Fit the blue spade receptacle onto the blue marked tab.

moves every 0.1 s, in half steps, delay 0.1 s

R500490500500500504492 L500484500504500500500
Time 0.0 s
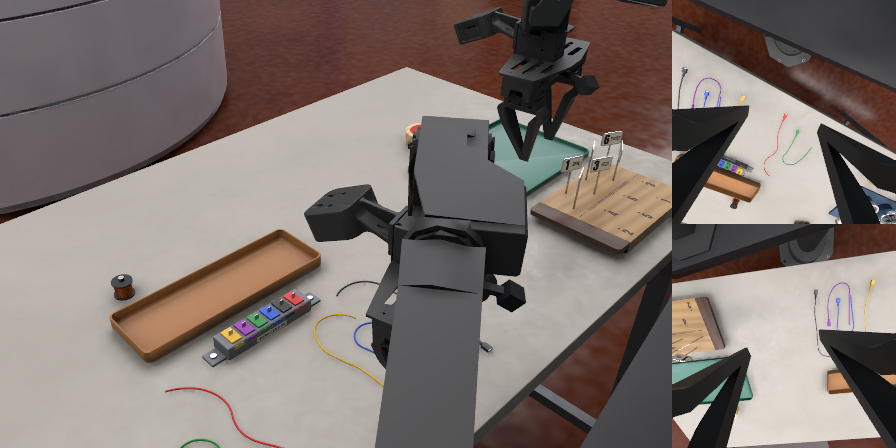C535 R562594429501600500438501421066 L522606349500600498438499422066

R488506488497500499500
R472532473490502492492
R448566449484504484500
R429590428480504482492
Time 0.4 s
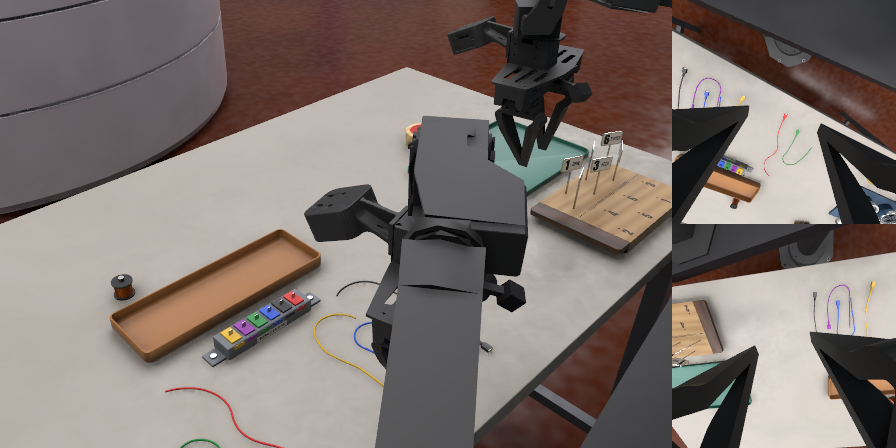C535 R560598427505600497438501422050 L522606349500600498438499422066

R416604415478504483500
R410610409478504483492
R411614411480504482500
R414618416480506482493
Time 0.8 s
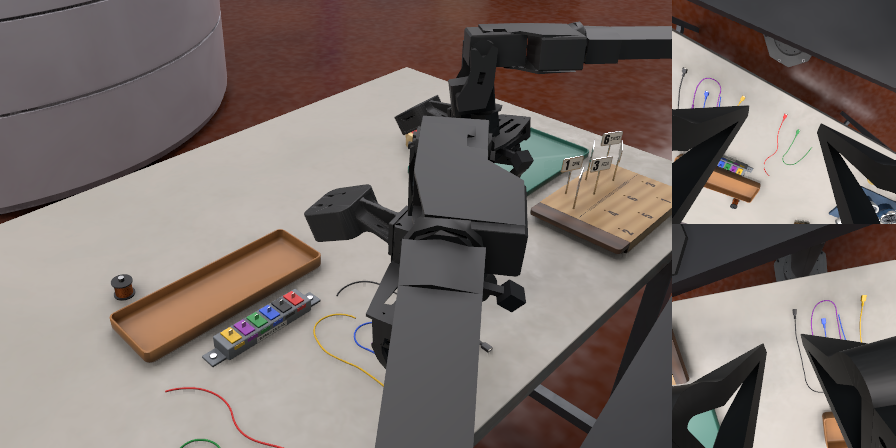C535 R548616414518597486435500424034 L522606349500600498438499422066

R424620429480504482500
R442618446478504483492
R460600465477504481500
R476574479479506480500
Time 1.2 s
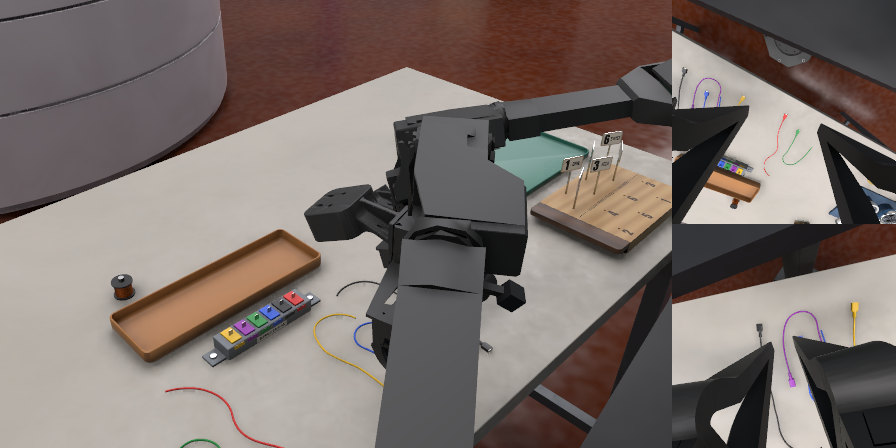C535 R537638404530592475434501425019 L522606349500600498438499422066

R487548489484506484500
R496532498489504490500
R497518499
R497508499
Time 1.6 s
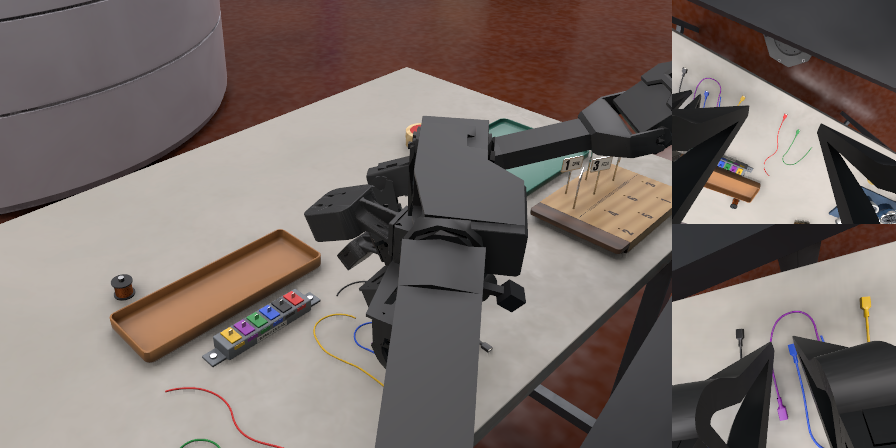C535 R536648402538586467432502427019 L522606349500600498438499422066

R496502498
R497498499
hold
hold
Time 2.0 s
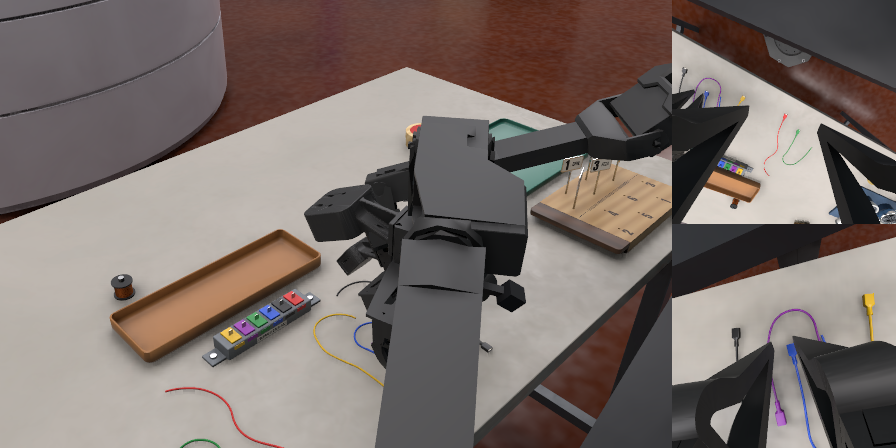C535 R536649402538586466432502427019 L522606349500600498438499422066

hold
R487502498499494505500
R478512499496488509500
R480516498498488508500
R487512498499492505500
R493504497
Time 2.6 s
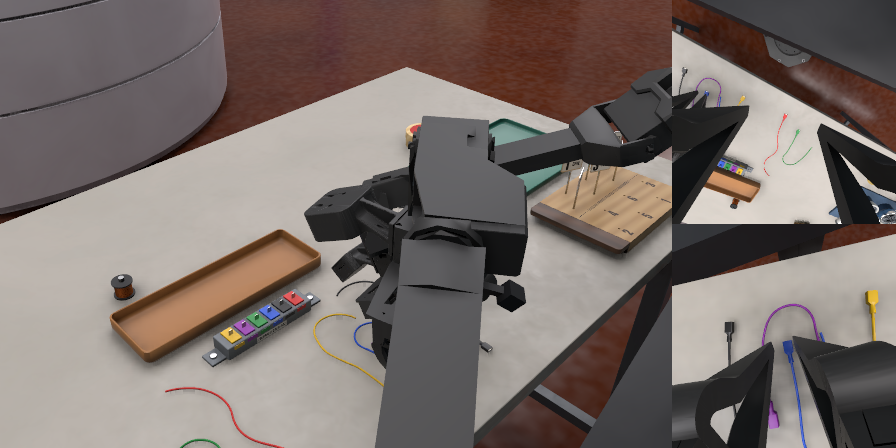C535 R535652402539586467435500424019 L522606349500600498438499422066

R493498497
hold
hold
hold
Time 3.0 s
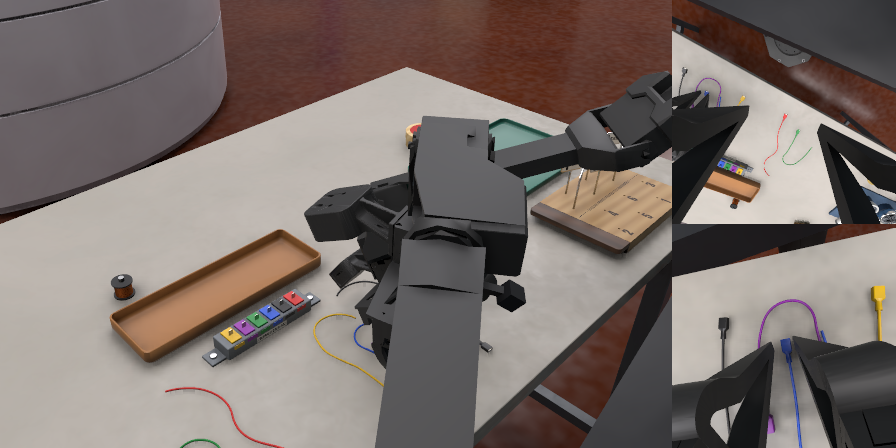C535 R535654402539586467436500423019 L522606349500600498438499422066

R491494496
R486498497
R485498495
R488494496499498505481
R490492495
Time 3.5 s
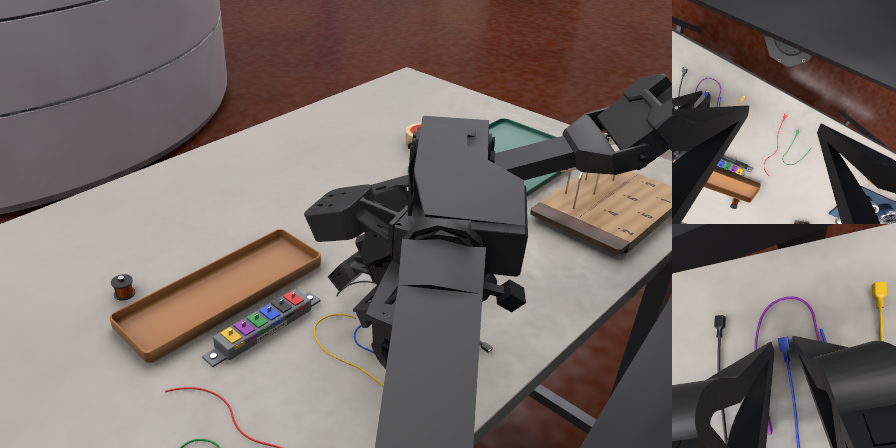C535 R534655402539586467436500423019 L522606349500600498438499422066

hold
hold
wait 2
R483452499503500512500
R478412502510500520500
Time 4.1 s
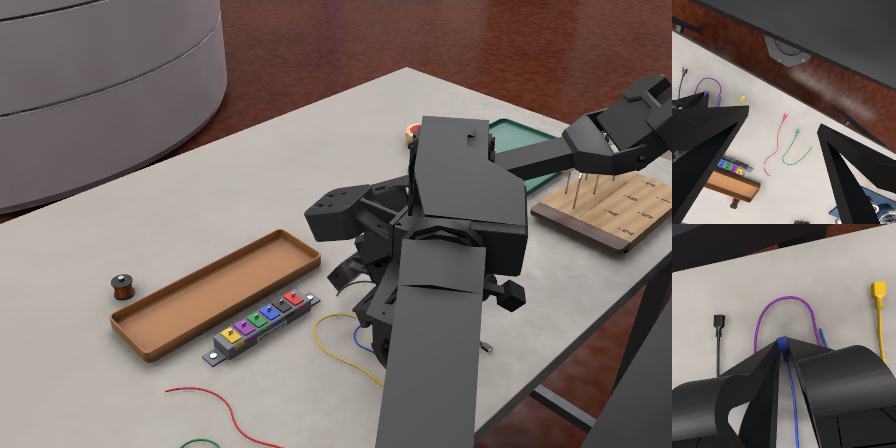C535 R534655402539586467436500423008 L522606349500600498438499422066

R470376509524500537500
R462350514538500552500
R439352518550500563500
R417374524554502566500
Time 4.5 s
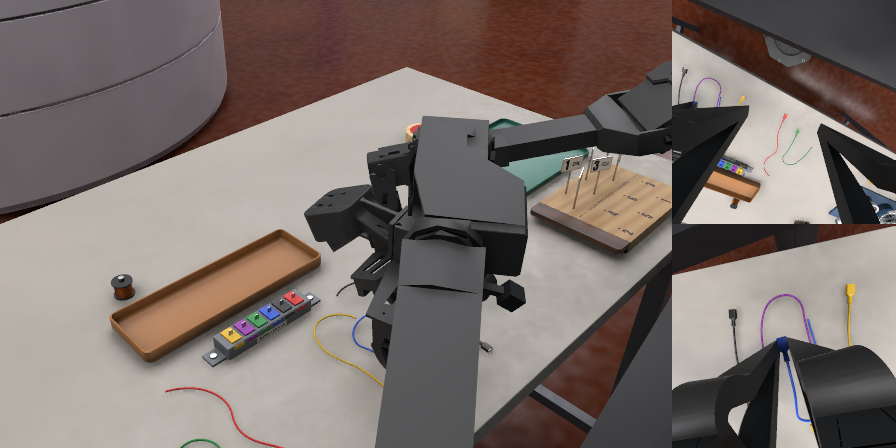C535 R530642404525595480436501423008 L522606349500600498438499422066

R390418534554504563500
R370452541553504561500
R363472543552504562500
R361488541552504560500
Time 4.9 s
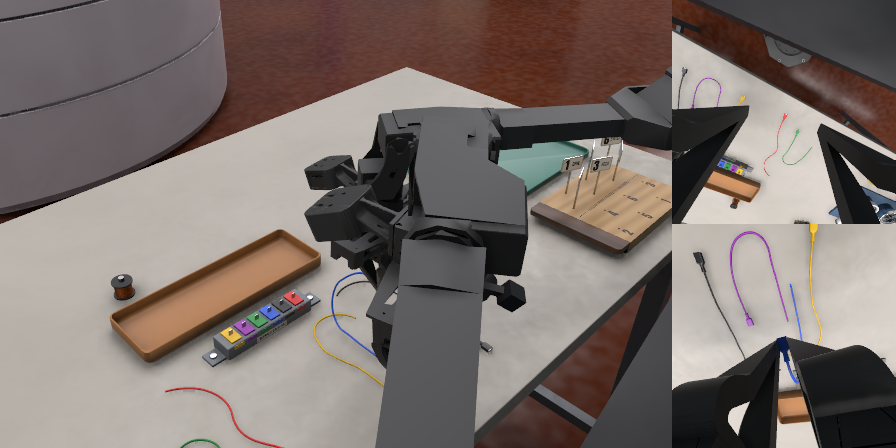C535 R514632409494599510433503426008 L522606349500600498438499422066

R360480540552504562500
R363478536553502564500
R376490535553502564500
R395500531553502564500
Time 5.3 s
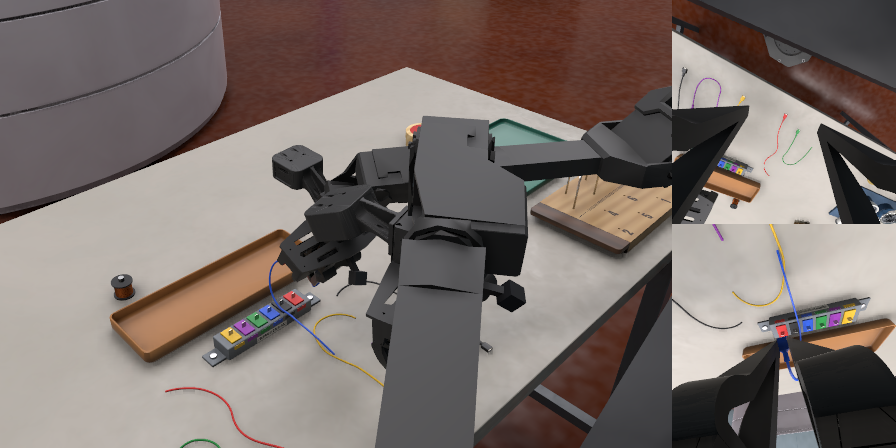C535 R493634416465586538430503429008 L522606349500600498438499422066

R424488520549502566500
R451478508548498564500
R473494498536494544500
R486514492524492521500
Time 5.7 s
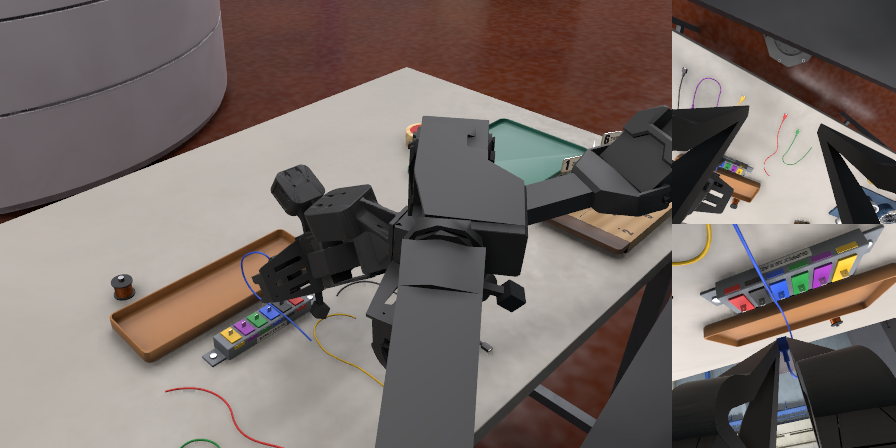C535 R481636420442557558427496432008 L522606349500600498438498422066

R492514495
R496514500
hold
hold
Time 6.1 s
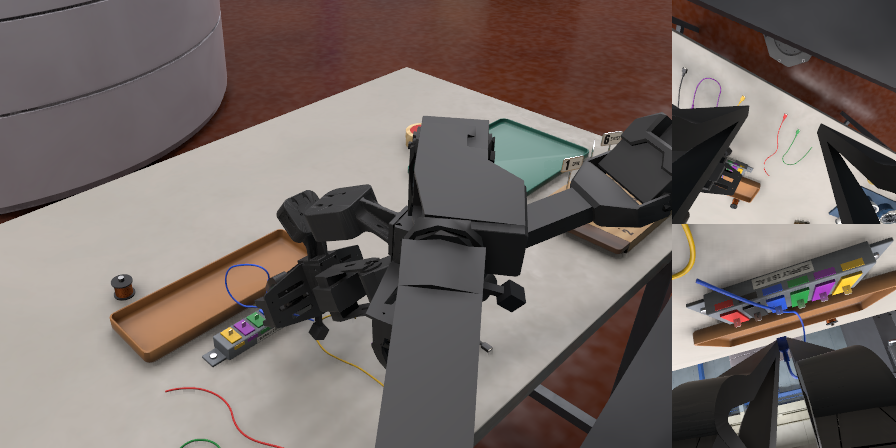C535 R480640419438550561429498429008 L522606349500600498438498422066

hold
hold
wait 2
R493488497500500504500
R490490495500502507500
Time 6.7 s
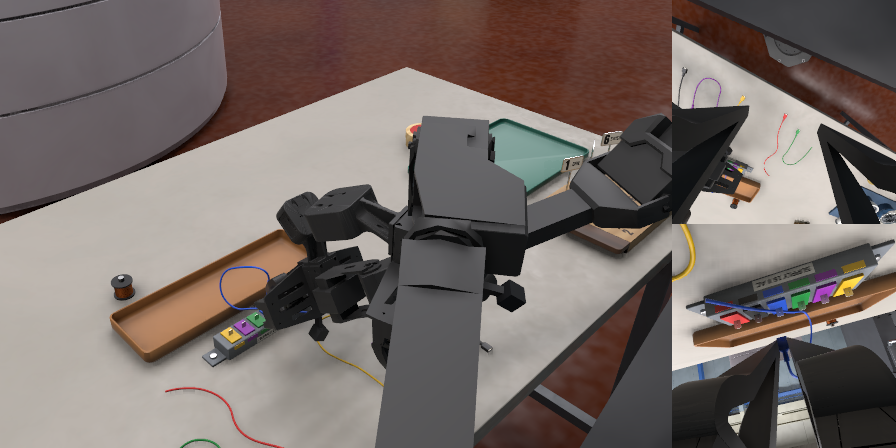C535 R480641419438550561429498429008 L522606349500600498438498422066

R490492495
R490488495500502504500
hold
hold
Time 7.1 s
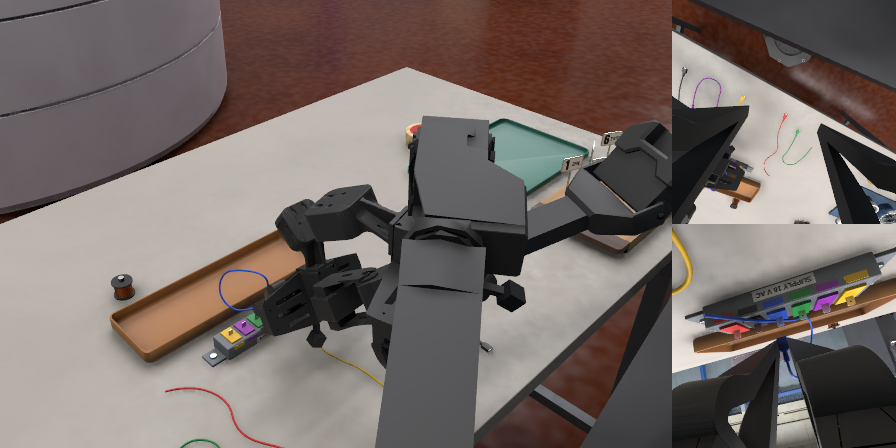C535 R480643419439550561428498430008 L522606349500600498438498422066

hold
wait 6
R503450505500500507500
R511420514
R521394523499500510500
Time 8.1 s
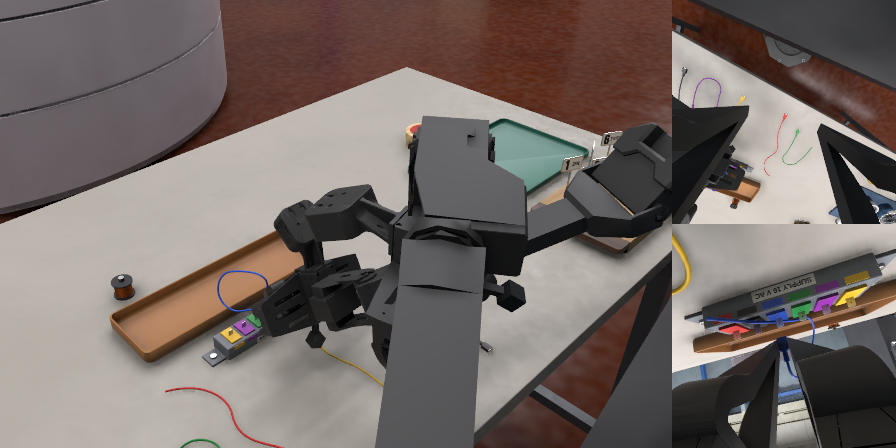C535 R480643419439550562428498430008 L522606349500600498438498422066

R523364530
R529362536
R532382537
R526444531499500505500
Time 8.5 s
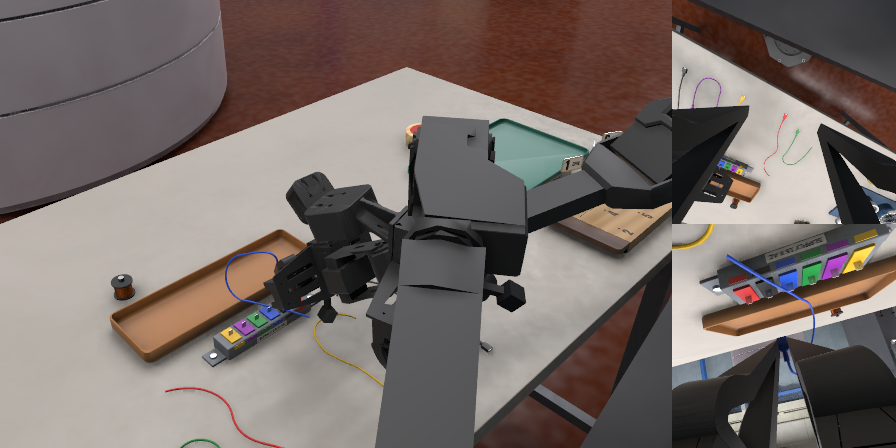C535 R484634422439549562428498430008 L522606349500600498438498422066

R516508518499500503500
R497542499
R480544482501498506500
R467538468502498503500
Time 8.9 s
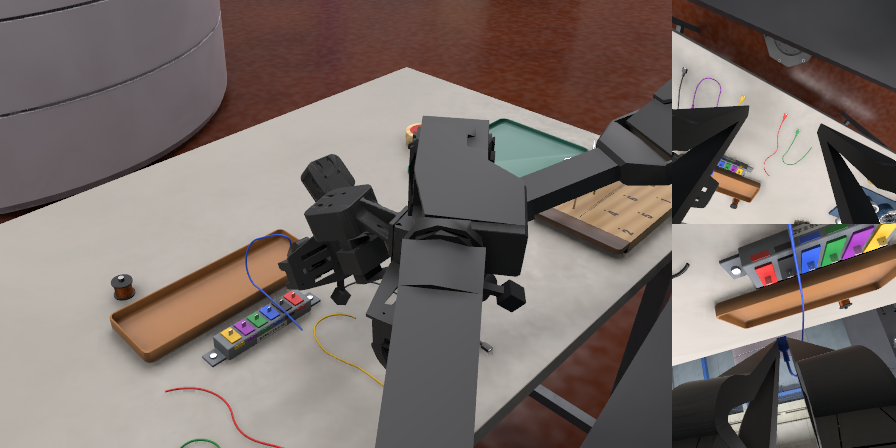C535 R487633426439550562428497431008 L522606349500600498438498422066

R457512456500498504500
R460490457
R469484465
R483486480
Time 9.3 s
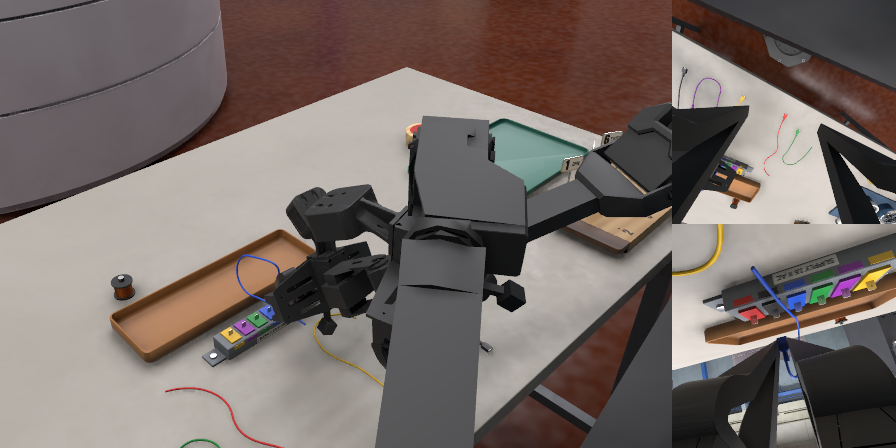C535 R483641421439550562428499431008 L522606349500600498438498422066

R491492493499502503500
hold
R496488500
R495484499500500504500
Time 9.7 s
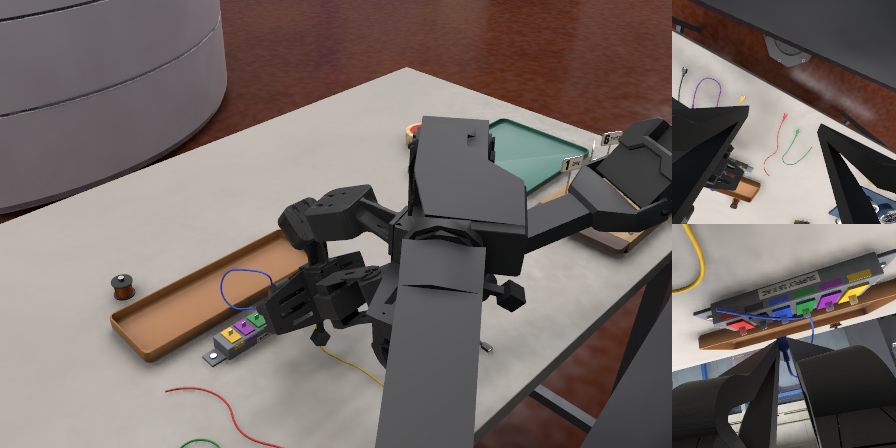C535 R481643419440550562428499431008 L522606349500600498438498422066

hold
hold
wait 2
R496440512500500507500
R499400526497500511500
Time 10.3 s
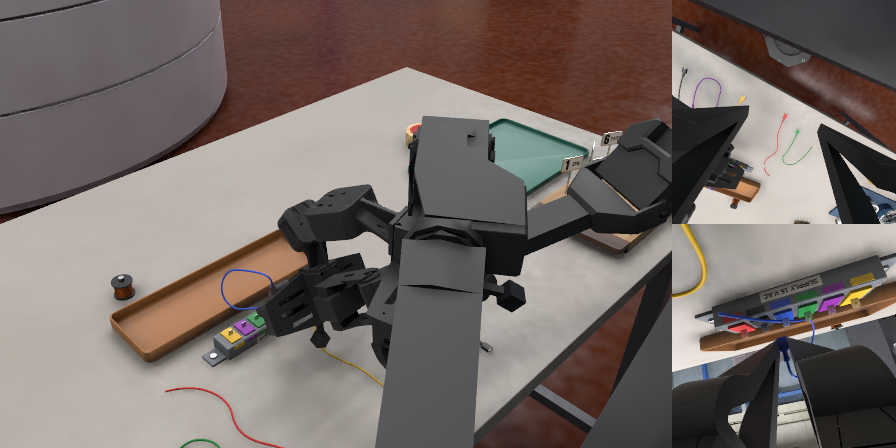C535 R481643419440550562428499431008 L522606349500600498438498422066

R501364544
R503334559
R504326565498502515500
R507330566498502515500
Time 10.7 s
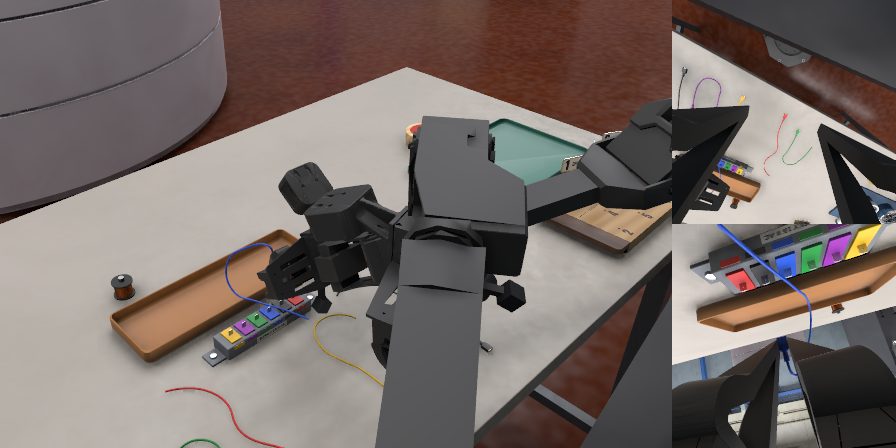C535 R482631425440550562428499431008 L522606349500600498438498422066

R510332564
R511344561
R505406555499502510500
R497482546499502505500
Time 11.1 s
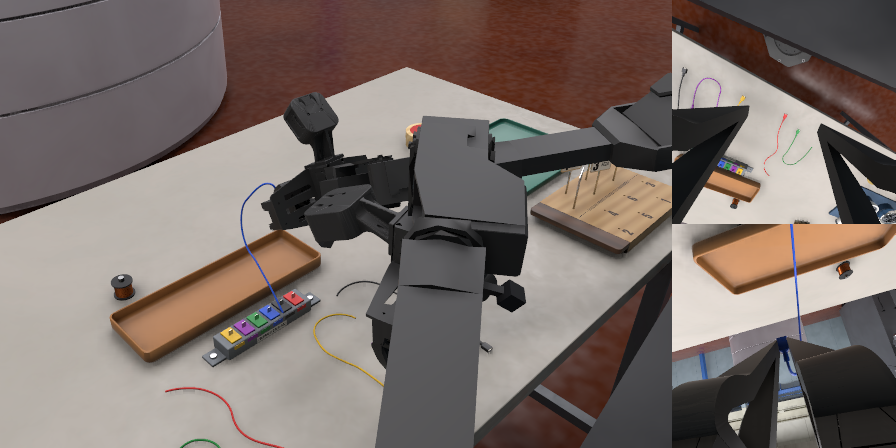C535 R483615435439550562428498431008 L522606349500600498438498422066

R491542528500500504500
R487580513
R485604498
R484602484501496502500
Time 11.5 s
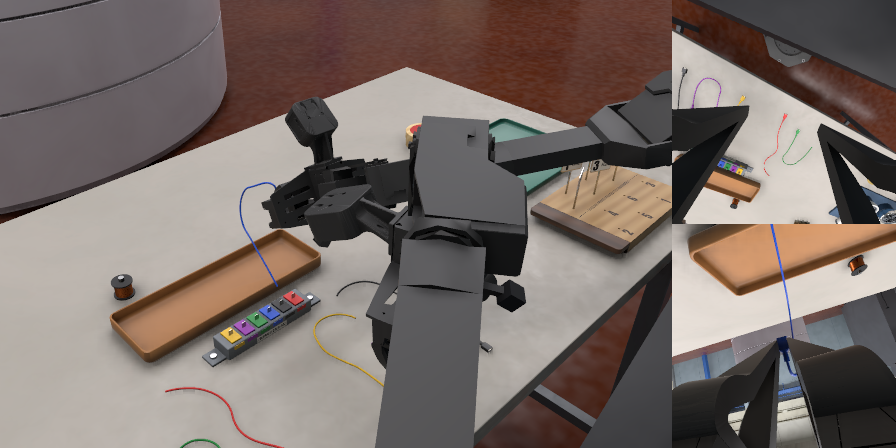C535 R482623440439549562427497432008 L522606349500600498438498422066

R485574455
R486542422502498503500
R489512400501498506500
R491492391
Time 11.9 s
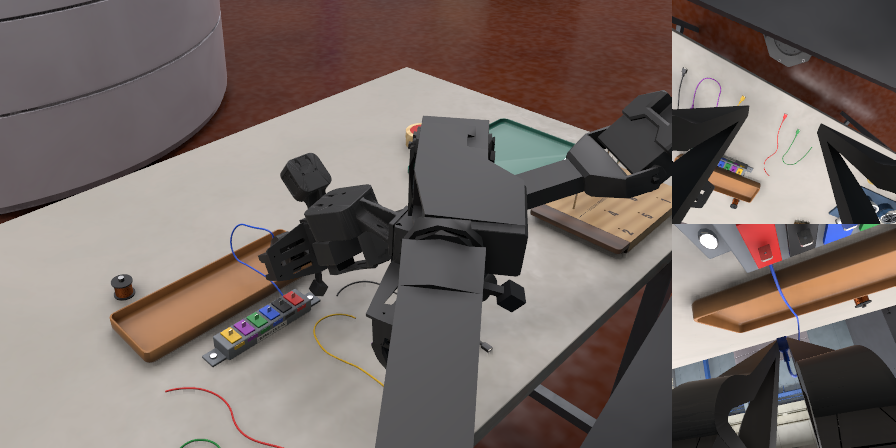C535 R480638434440550563427497432008 L522606349500600498438498422066

R493482411
R495480442
R498484473499500503500
R500490493
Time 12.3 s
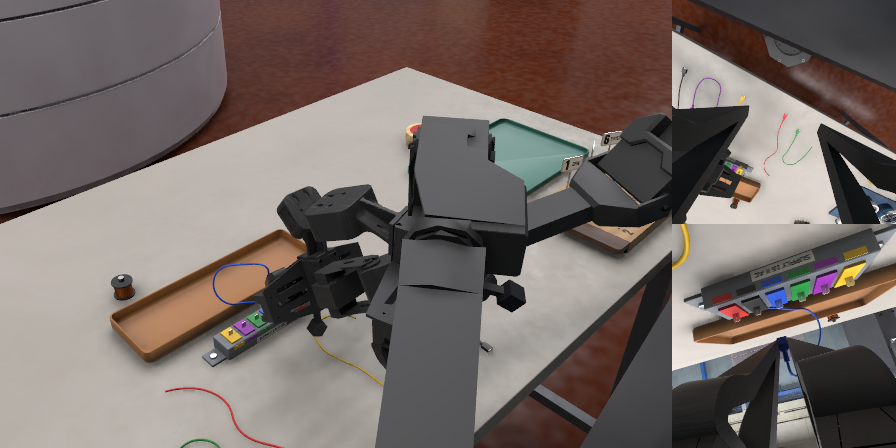C535 R480639419438549562428497431008 L522606349500600498438498422066

R498490501499502503500
R498490501
R498490501502500503500
hold
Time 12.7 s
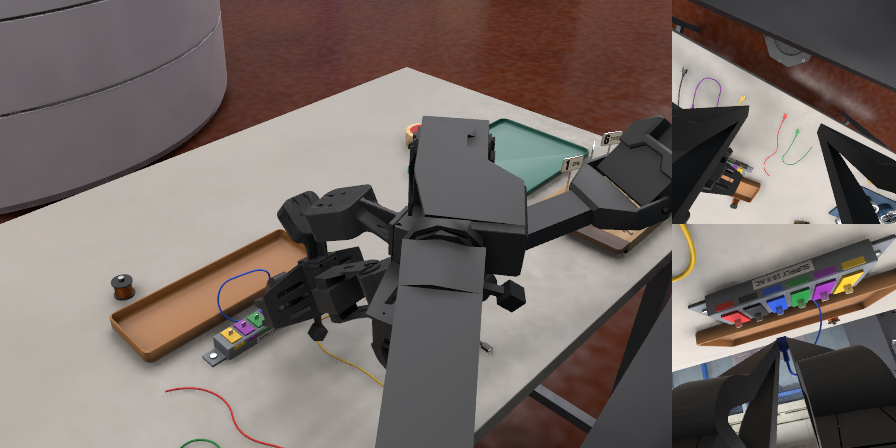C535 R481640419439550562428497431008 L522606349500600498438498422066

hold
hold
hold
R490488495
R488490491
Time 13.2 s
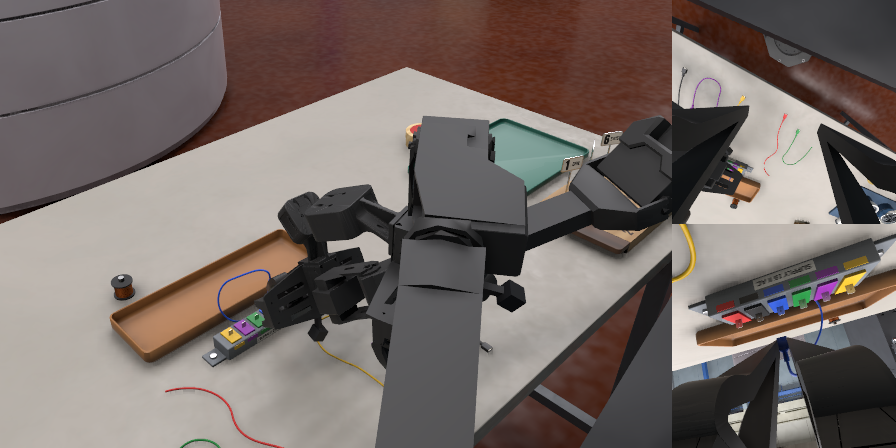C535 R481640419439549562428497431008 L522606349500600498438498422066

R488492491
R490490492
hold
hold
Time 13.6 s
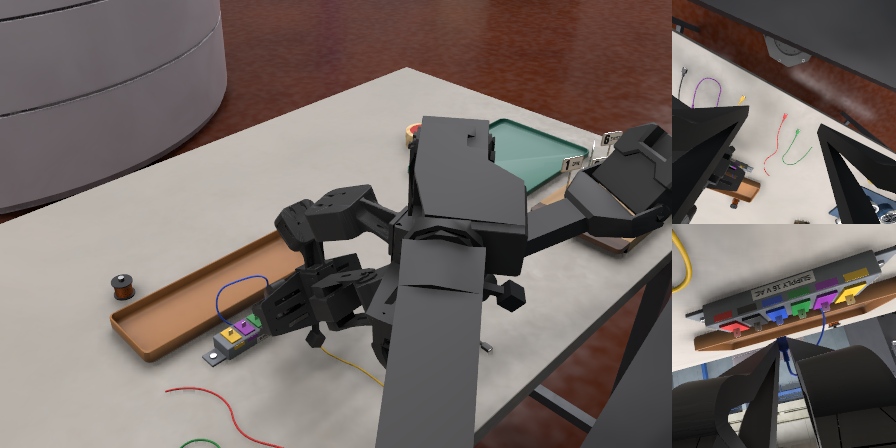C535 R480643419439549562428498431008 L522606349500600498438498422066

R492478495
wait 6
R493482492
R494486490500498504500
R493486488
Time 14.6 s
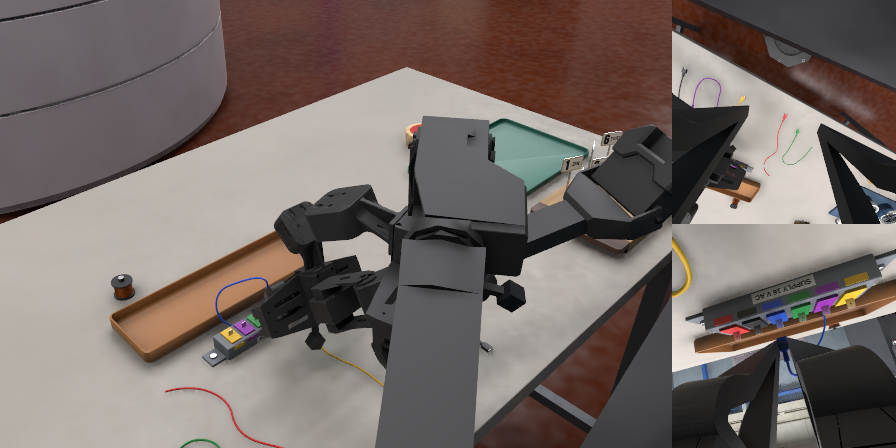C535 R480643419439549562428498431008 L522606349500600498438498422066

R493484488
hold
hold
hold
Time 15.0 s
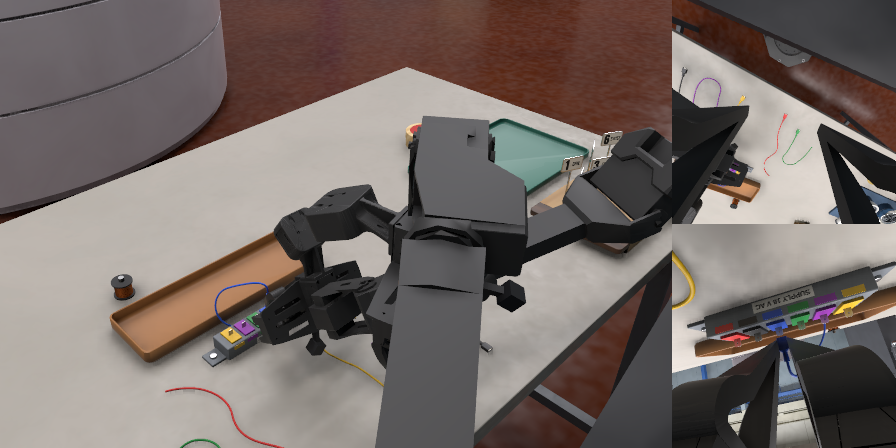C535 R480645418439550562428499431008 L522606349500600498438498422066

hold
R493480497500500504500
R495484499499500503500
R496488500
R498492497
R499504498500500500500
R502518496498500497500
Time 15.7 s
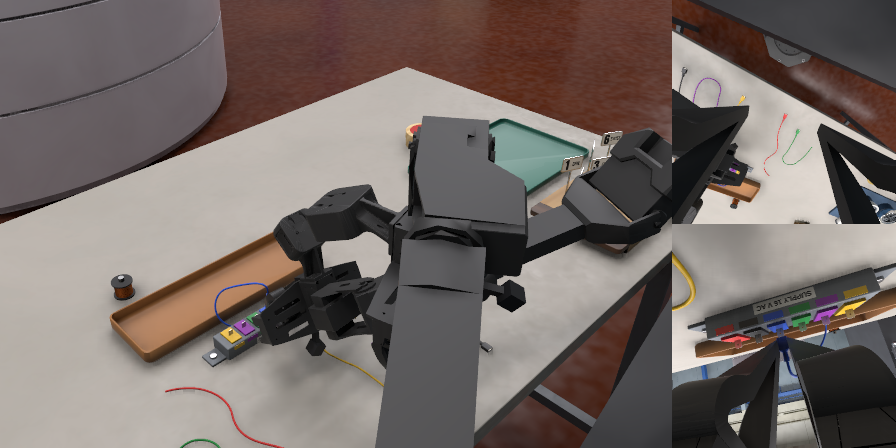C535 R480645418440550562428499431008 L522606349500600498438498422066

R505530497499500494500
R510544497499500491500
R512554497498502489500
R514562496497502488500
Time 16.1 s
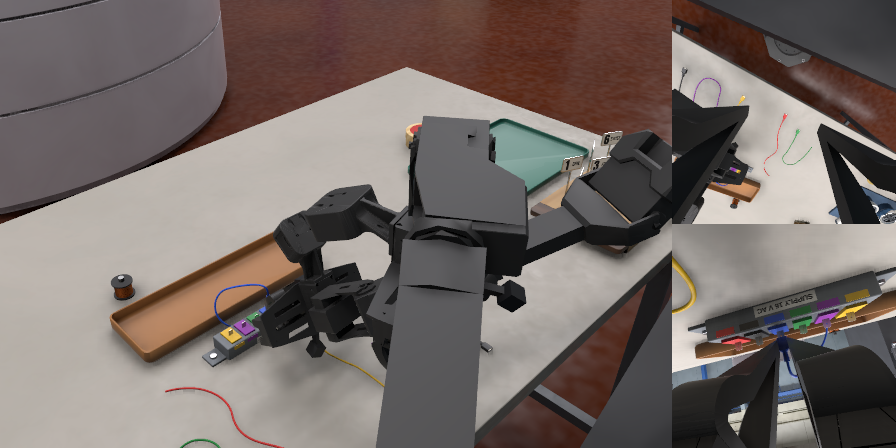C535 R480646418440550562428500431008 L522606349500600498438498422066

R515564498496502486500
R514556496496502489500
R508528498495500496500
R501498497497500502500
R499492498
R499490498497500502500
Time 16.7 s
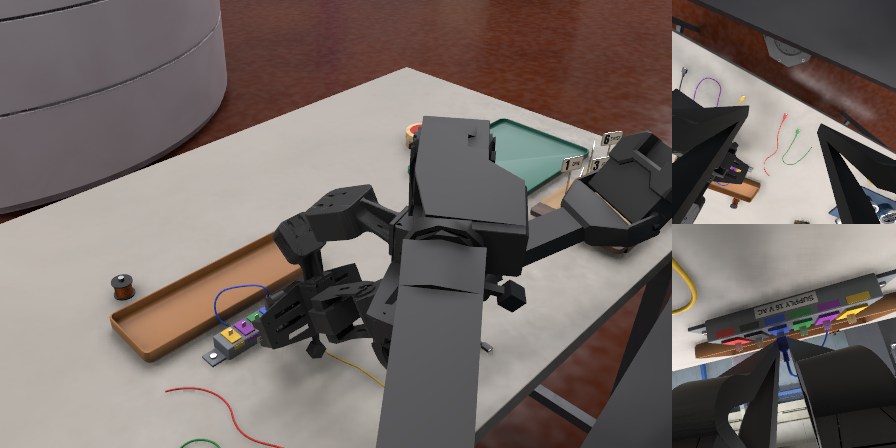C535 R480646418440549563428500430008 L522606349500600498438498422066

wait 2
R496462500497500507510
R492438502497500511505
R487420506498500515500
R485408507497500518500
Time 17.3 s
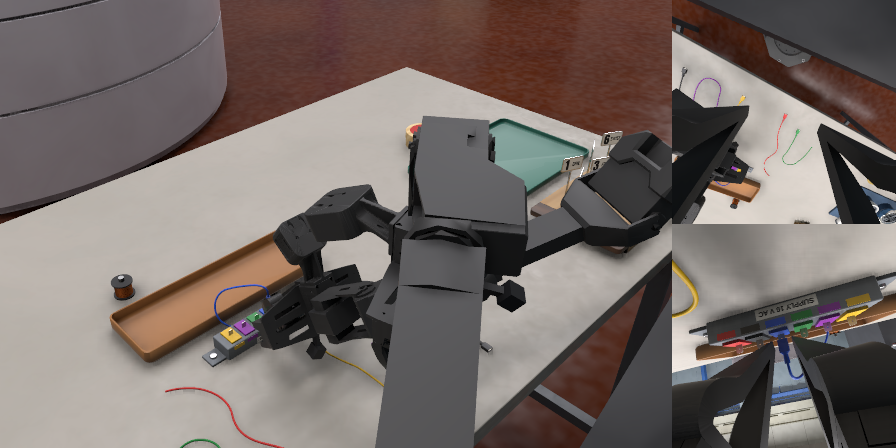C535 R480646418440550562428500431014 L522606349500600498438498422066

R485402509
R485404509497502518500
R485414507
hold
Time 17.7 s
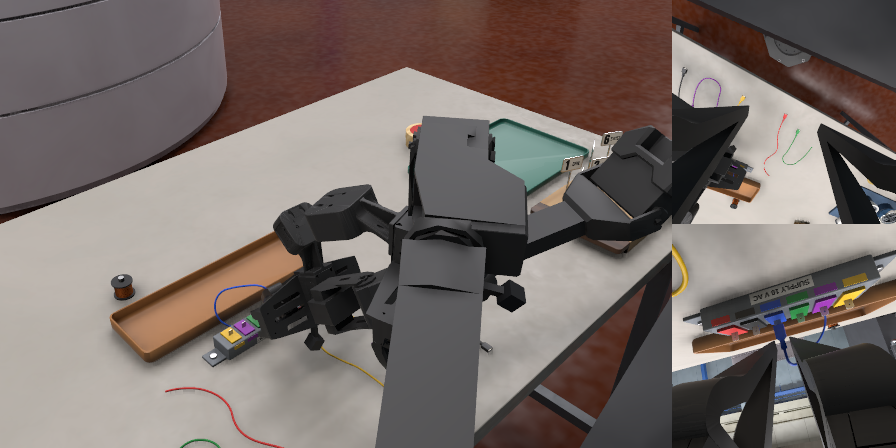C535 R479643419439549562428498431013 L522606349500600498438498422066

hold
hold
hold
R496466500500500507500
R497490499501500502487
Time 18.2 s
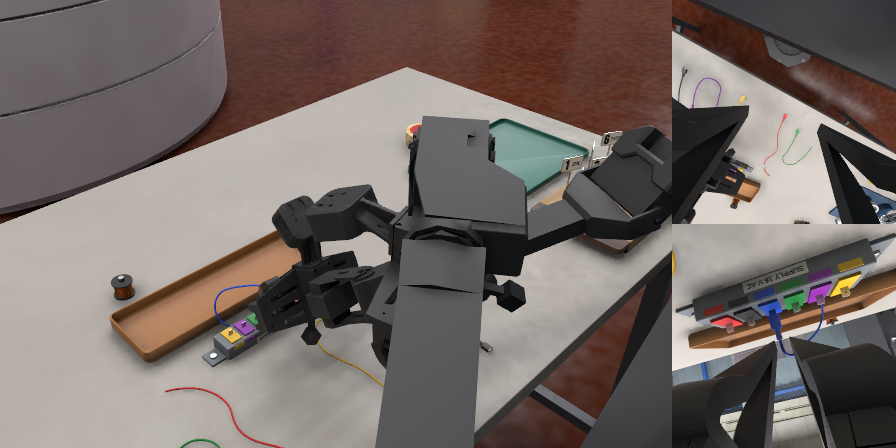C535 R479641419438548562428497431013 L522606349500600498438498422066

R497496499
hold
hold
R499500498
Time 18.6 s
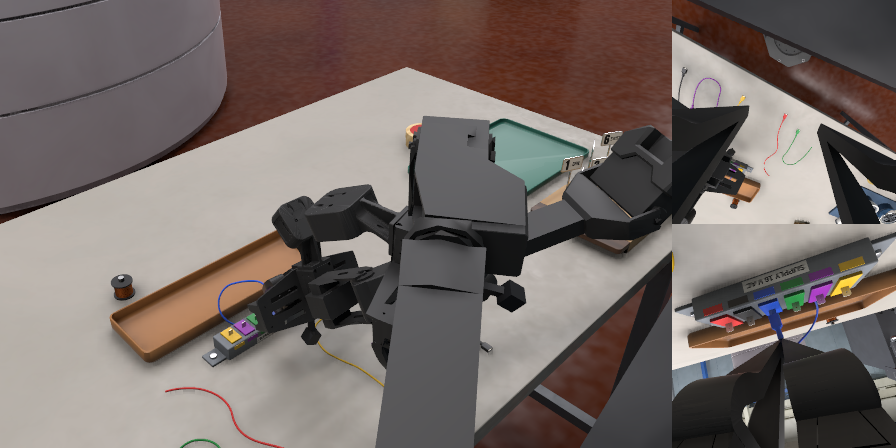C535 R478641419438547563428497431000 L522606349500600498438498422066

R502514499499500498500
R506534499499500494500
R511556498497502488500
R516576500497502483500
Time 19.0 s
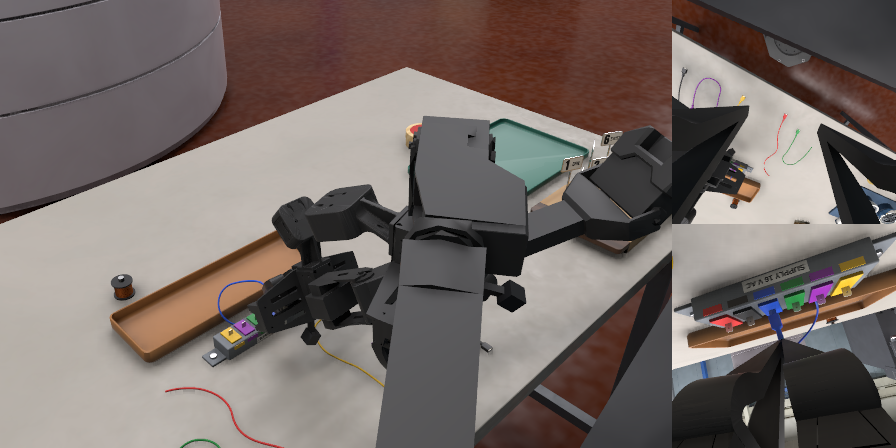C535 R478641419438547563428497431000 L522606349500600498438498422066

R518580499
R519580496
R519580493
hold
R519582493
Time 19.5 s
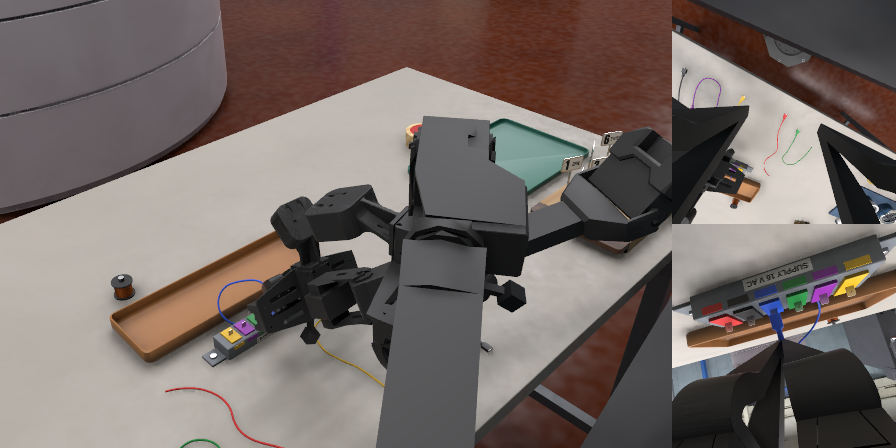C535 R478641420438547563428498431000 L522606349500600498438498422066

R522586494496502481500
R525592492
R525594492
hold
hold
R528592492497502479500
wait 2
R530588491
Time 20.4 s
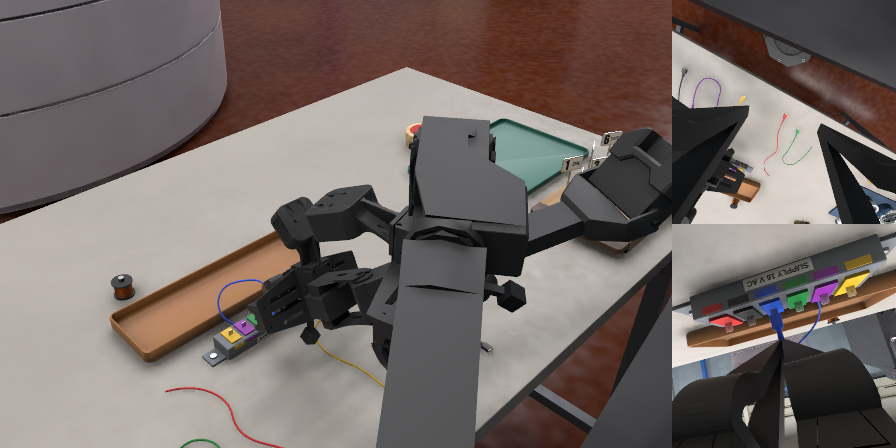C535 R478641420438547563428499431000 L522606349500600498438498422066

R530584491498500480500
hold
hold
hold
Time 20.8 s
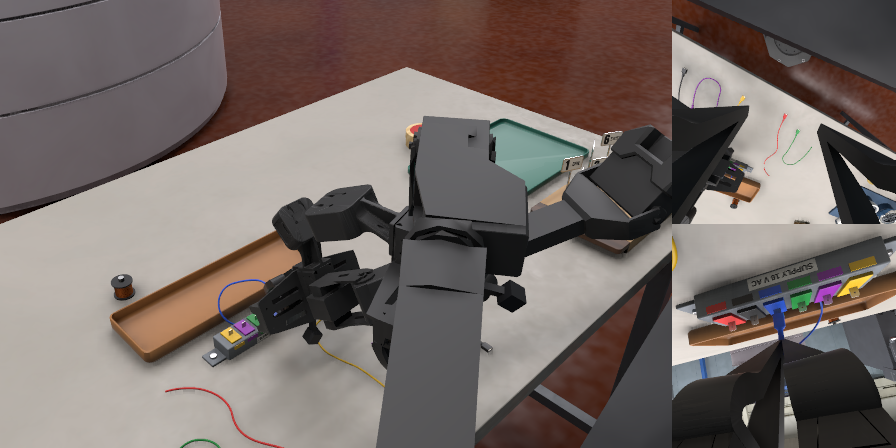C535 R479641420438546564428500431000 L522606349500600498438498422066

hold
R529602490494502478500
R533618489493504474500
R535622488
